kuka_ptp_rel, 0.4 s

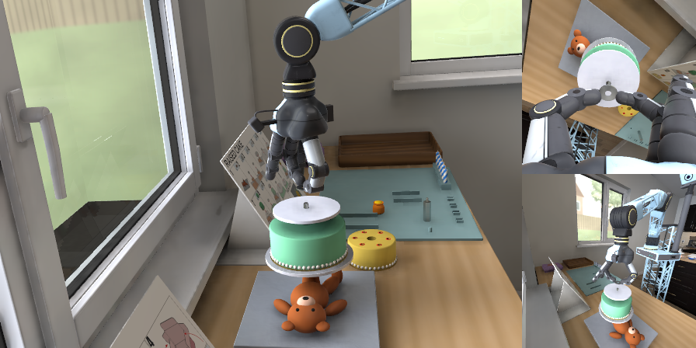R joints -51 52 -21 66 19 65 70, 699 553 1037, 0 1 -100, 77 -64 -1, 22, tips 0 -25 158, 30 110 169, 0 21 159, -30 100 173. Torso joints 557. Camera 235 1447 1398, 51 -81 -31, -86 -51 -9

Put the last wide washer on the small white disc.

PTP_REL {A1 0.35, A2 1.11, A3 0.59, A4 0.85, A5 0.50, A6 -1.89, A7 -0.46}
GRIP(7.3)
